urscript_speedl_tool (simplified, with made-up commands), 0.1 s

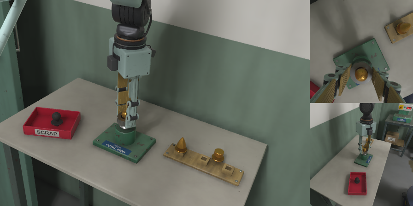R -39 596 879, 0 100 0, 46 0 -89, 55. Camera 713, 4 53 85, 100 -8 0

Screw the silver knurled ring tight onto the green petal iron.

speedl(in_tool([0.001, 0.003, 0.002, 0.00, 0.00, 1.54]), a=5)
rq_move(189)
